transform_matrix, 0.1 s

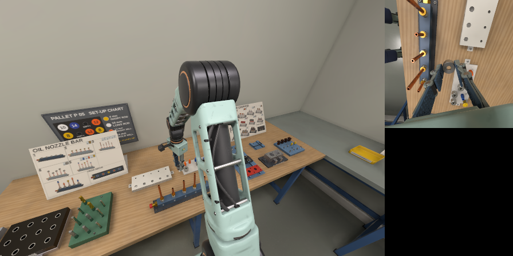R 485 -10 163, 1 0 -100, 93 38 0, 31. Base. Camera 3 102 740, 77 -31 -55, -37 -93 0
matrix: -0.377 0.926 0.007 0.485 0.926 0.377 -0.004 -0.010 -0.006 0.005 -1.000 0.163; gripper: 0.031
base: 0.000 0.000 0.000

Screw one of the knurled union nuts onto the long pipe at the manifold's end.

matrix: -0.631 0.776 -0.001 0.460 0.776 0.631 0.000 0.032 0.000 -0.001 -1.000 0.187; gripper: 0.000
